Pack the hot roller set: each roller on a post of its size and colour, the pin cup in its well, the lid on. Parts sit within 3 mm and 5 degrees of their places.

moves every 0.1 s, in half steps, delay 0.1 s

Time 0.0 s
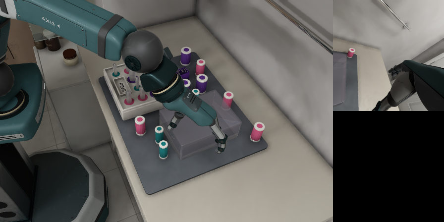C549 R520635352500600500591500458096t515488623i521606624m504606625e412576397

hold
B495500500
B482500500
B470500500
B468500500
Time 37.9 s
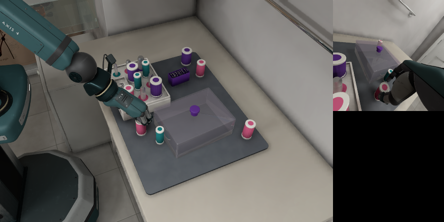C549 R484672393514596523585500447018t515525624i516570625m507544574e382568408

Rt500504500i500496500
R500502498t499500500i499500500
R500498500t500503499i500496499
R501476504500498500500t501507498i501492498m500500497
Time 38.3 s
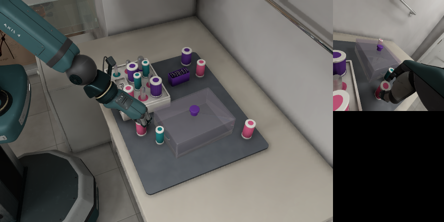C549 R484673393514596523585500447015t515526625i515569625m507544574e383568408

R500450510t501510497i501490497
R500430531500492500500m500500497
R502424553500488500500t500510498i501490498m500500497
R503430569500484500500m500500497
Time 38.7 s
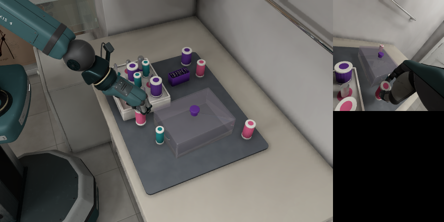C549 R484659400513596524588500452013t515527624i515567625m507544570e374567410

R503436579500482500500m500500497
R504442583500480500500t501510498m500500497
R503450577500482502500
R503472555502488502500m500500497
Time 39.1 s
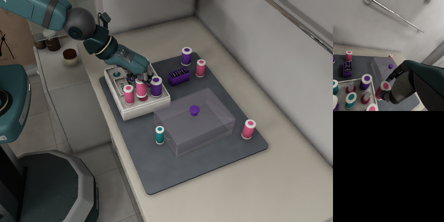C549 R485646416509596525594500465013t515527624i515568625m507544566e369566412

R502496532502494500500
R501506516
R500504508m500501498
R499502506500498500500
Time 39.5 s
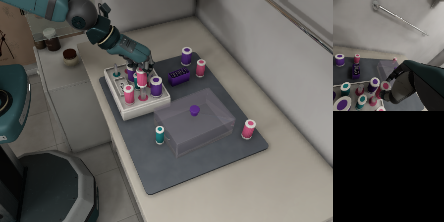C549 R485646420509596526595500467013t515527624i515568625m507544564e369566412

hold
hold
hold
R500518502
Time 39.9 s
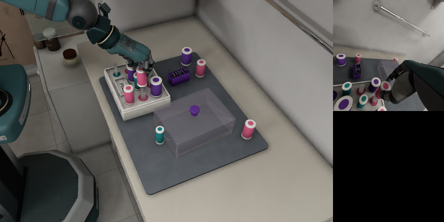C549 R485646421509596525595500468014t515527624i515568625m507545563e369566412

R502538502
R502552500
R500558498
R500552498
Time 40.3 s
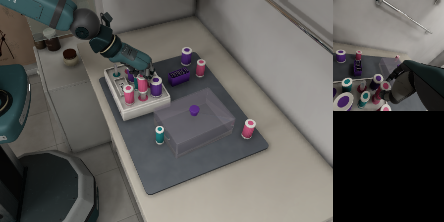C549 R485657421508596526595500468014t515527624i515568625m507545563e374567412

R500538500t501507498i501493498
R498522500t500503500i500498500
Rt500499500i500501500
Rt500497500i500503500
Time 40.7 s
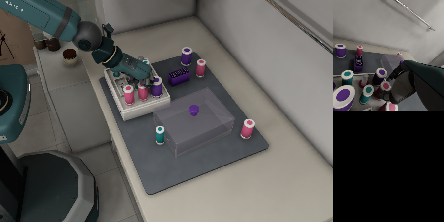C549 R485662421508596526595500468015t515527624i515568625m507545563e376567412

R502500500t500496500i500504500
hold
Rt500497500i500501500m500499503
Rm500499506
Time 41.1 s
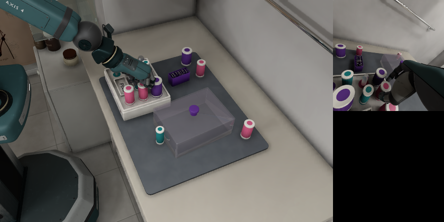C549 R485662421509596526595500468021t515523625i515572625m507545563e377567412

R500496500
R500476498m499500506
R507456497500502500500t500498500i500502500m499500506
R536458485504508499500
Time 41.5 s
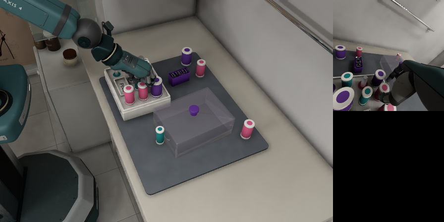C549 R486657421509596526595500468022t515521624i515572625m506544571e375567412

R566476475506512499500
R585498467506514497500
R591508464507516495500m500500501
R590514462507516495500
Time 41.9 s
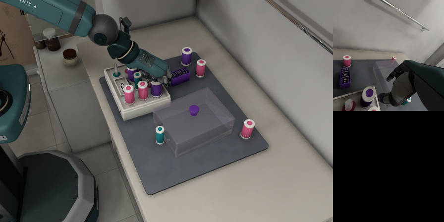C549 R503655414513595529591500458024t514520624i515574625m506543574e388570411

R590516462507516497500
R592514462507516495500t501500500
R592514462507514493500
R590516462507514495500
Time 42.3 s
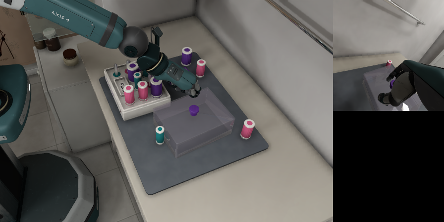C549 R523658407519593533585500448024t515520624i515574625m506543574e405577408

R592516462507514495500
R592516462507514493500
R590514462507514493500
R590514462507512493500
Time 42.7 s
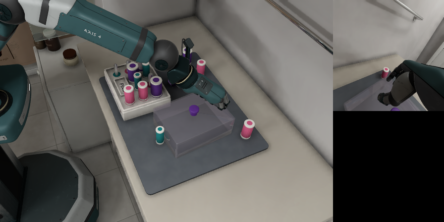C549 R544661399526590535580501440024t515520624i515574625m506543574e422589405

R593516464506512491500
R587516465506512491500
R577516467507510493500
R553518477505508495500
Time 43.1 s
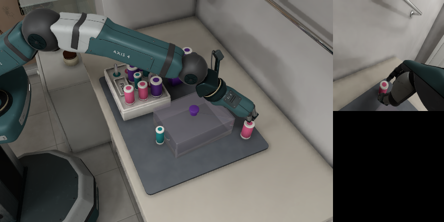C549 R561664393532587537575500434024t515520624i515574625m506543574e433601402

R524520489
R507512497
R504506497
R502504498500500498500
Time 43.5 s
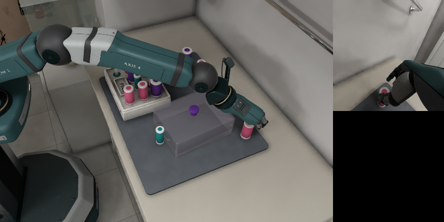C549 R566667390534586538573500432024t515520624i515574625m506543574e438611401

hold
R500500500
hold
hold
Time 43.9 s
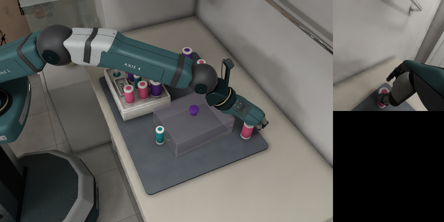C549 R567668390535586538573500432024t515520624i515574625m506543574e438611401

R500498500
R500500500
R494512503
R491524506t500505500i500495500
R493524503
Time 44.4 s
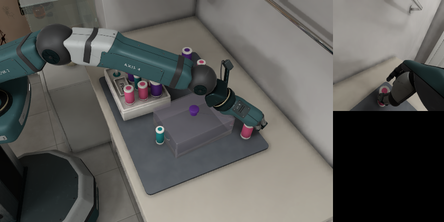C549 R566670391535586538573500432023t515521624i515573625m506543574e438610401

R498520500t500505500i500495500
R500512500t500504500i500495500
R500506500t500504500i500495500
Rt500501500i500498500
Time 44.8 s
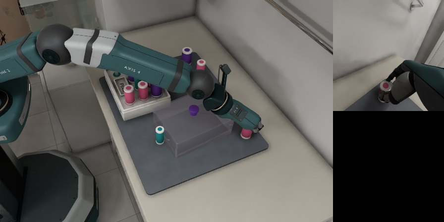C549 R565673391535586538573500432016t515525625i515569626m506543574e438611401

R500496500t500504499i501495499m500500499
R500474500t500508498i501491498m500500497
R498446500t500510497i501490497
R494420503m500500497
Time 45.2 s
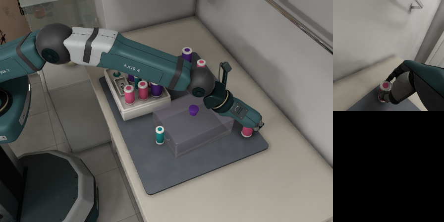C549 R565669391535586538573500432014t515526624i515567626m506543572e438610401

R487408509t501511497i501489497m500500497
R465416521500498500500m500500497
R444432535500496500500m500500497
R428458549500494500500
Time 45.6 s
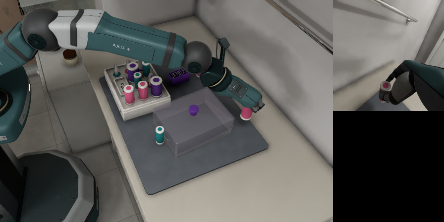C549 R558650395535585539574500433014t515526624i515567625m506544568e429597403

R419482555500494502500m500500497
R415492557500492502500
R415494557500492502500m500500497
R415496557500492502500
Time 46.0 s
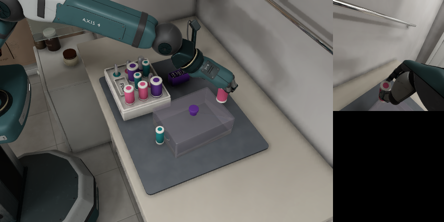C549 R539647407533585540578500437014t515526624i515567625m506544565e413582408

R416496559500490502500
R414496560500490500500m500501499
R416496559500490500500
R416496559500488502500
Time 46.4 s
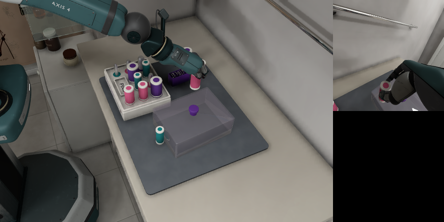C549 R521646420531585543582499443014t515526624i515567625m506544563e396573411

R416496559498488502500
R416496559500488502500
R416496561500488502500
R416496561500486502500
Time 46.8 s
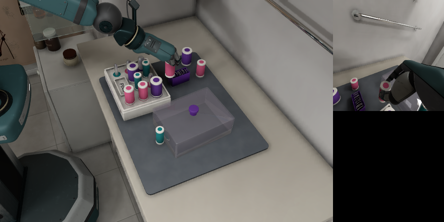C549 R502645432526585545587499450014t515527624i515567625m506544563e380568413

R416494561500484502500
R416494561500484502500
R416494561500484502500
R418496559500482502500
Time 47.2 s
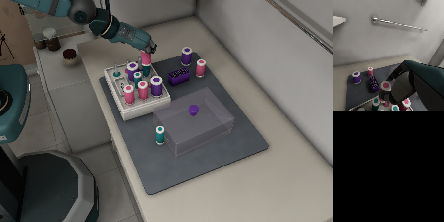C549 R483644444521586548592500461014t515527624i515567625m506544563e365566412

R427498555500482500500
R451506540500488500500
R476514523500494502500
R492512512
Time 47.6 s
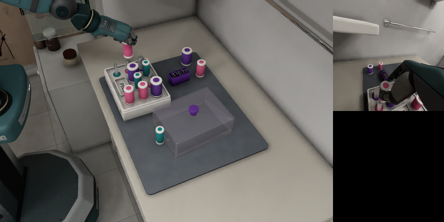C549 R471645451517586549595499469014t515527624i515567625m506544563e357567410

R497506507
R497502505
hold
R500500502500500500500
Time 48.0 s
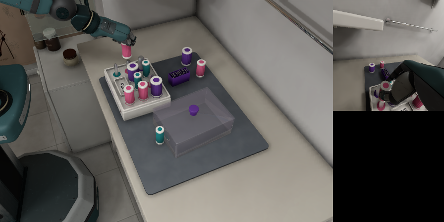C549 R471646453516586549595500469014t515527624i515567625m506544563e357567410

R500500500
R500500500
hold
R500502500
R502518500
R502536500
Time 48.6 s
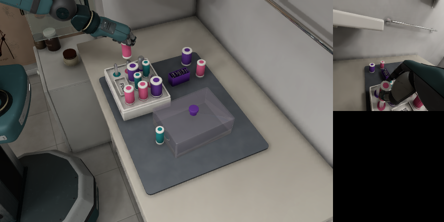C549 R471647453516586549595500469014t515527624i515567625m506544563e358567410

R502552500
R500558500
R500550500
R500538500t500508498i501492498
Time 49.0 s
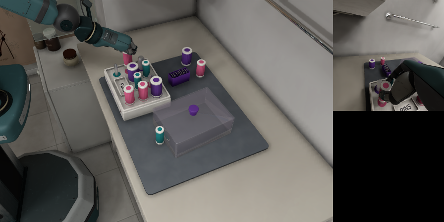C549 R471658453516586549595500469014t515527624i515567625m506544563e365566412

R500522500t500503500i500497500
R500510500t500499500i500501500
Rt500497500i500503500
hold
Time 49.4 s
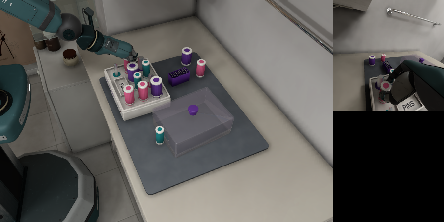C549 R471663453516586549595500469016t515525624i515568625m506544563e367566412

hold
Ri500501500m500500501
Rt500499500i500501500m500499505
R500496500m500500506
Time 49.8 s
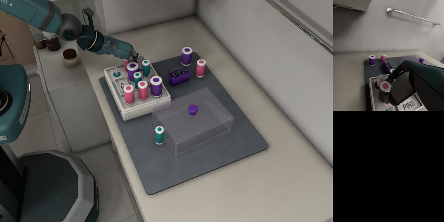C549 R471663453516586549595500469019t515523624i515570625m506544564e367566412

R507476503502500500500i500501500m500500506
R516458509506502497500t500494500i500506500m500500502
R543474522513508495500t500494500m500500502
R570498537523512491500m500500502
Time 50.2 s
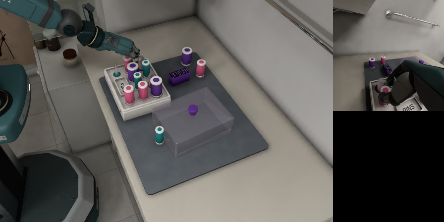C549 R473658454517585551595500469022t515522624i515573625m506544570e365566412

R586516546527514491500m500500504
R585520547528514488500
R582522545530514486500
R582522543531512484500m500500501
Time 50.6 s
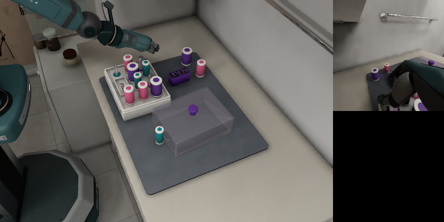C549 R490659464528573563591500459028t515517624i515577625m506544573e383569418

R585520538528510484500
R590518533522508488500
R593516527517506491500
R585516518509506494500
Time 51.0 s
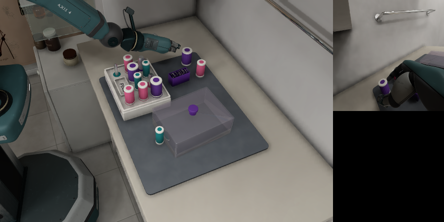C549 R512663474540555574588500452029t515517624i515577625m506544574e406579426

R557518509
R527520501
R510514498
R504508497
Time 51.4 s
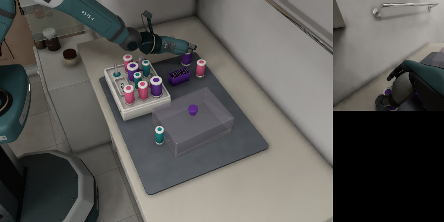C549 R522667476542552574587500451029t515517624i515577625m506544574e413584428

R502504498
hold
hold
hold
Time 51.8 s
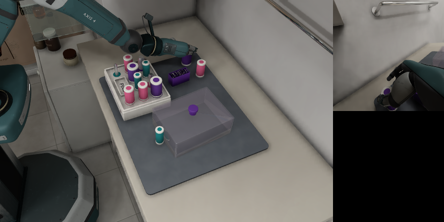C549 R523668476542552574587500451029t515517624i515577625m506544574e413584429

R500514500
R500526502t500505500i500495500
R500528502
R498520500i500495500
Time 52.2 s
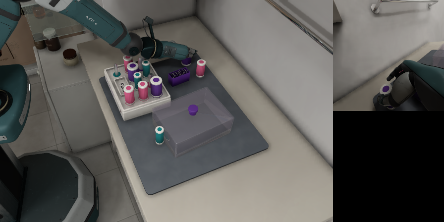C549 R523671476542552574587500451025t515519624i515575625m506544574e415585429

R498512500t500504500i500495500
R500508500500500500500i500495500
Rt500499500i500499500
R497508496t501503499i501496499
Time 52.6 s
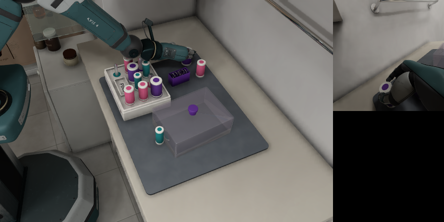C549 R523672476543551575587499451021t515521624i515571626m506544574e416586430

R486492492t501507498i501492498m500500497
R471470485t501511498i501490498
R448446475500502500500m500500497
R426444466m500500497
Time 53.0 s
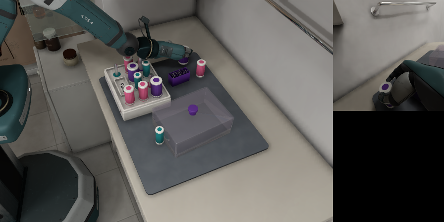C549 R516666473543552574587500450019t515523624i515570625m506544571e409580427

R417446463500502500500m500500497
R415446464i502490498m500500497
R415448464500502500500m500500497
R417448463
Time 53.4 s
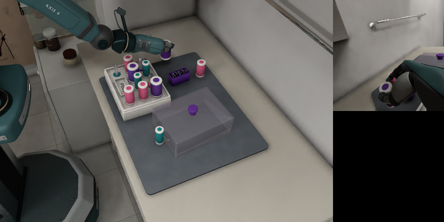C549 R498655464544551574586499449019t515523624i516570625m506544567e388570419

R420450465500502502500i501490498m500500497
R424456468500502502500
R449476477
R473498489m500501498
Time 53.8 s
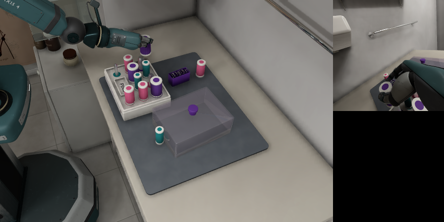C549 R483646457545551573585500447019t515523624i516570625m506544564e369566413

R489506498
R494504499
R498502498500500500500
R500502498
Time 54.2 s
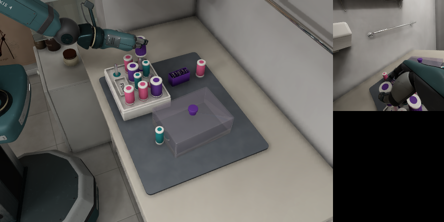C549 R481647457545552573585500447020t515523624i516570625m506545563e368566413

hold
hold
hold
R500516500
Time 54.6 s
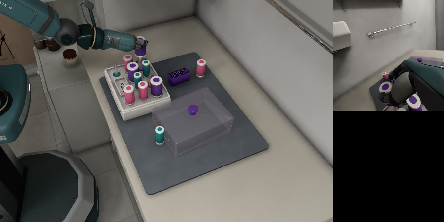C549 R481647457545552573585500447020t515523624i516570625m506545563e367566413

R500534500
R500550502
R500556502
R502548500
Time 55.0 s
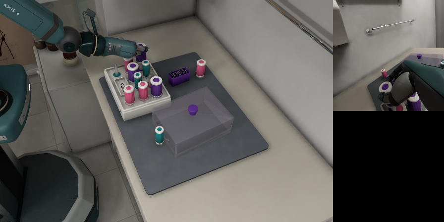C549 R481657457545552573585500447020t515523624i516570625m506545563e376567415

R500534500t501507499i500493499
R500520500t500502500i500498500
Rt500499500i500501500
R500502498t500497500i501503500
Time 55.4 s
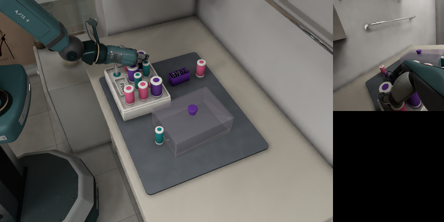C549 R482662457545552573585500447021t515522624i515571626m506545563e381568417

Rt500497500
Ri500502500
Rt500499500i500502500m500499503
Rm500499506
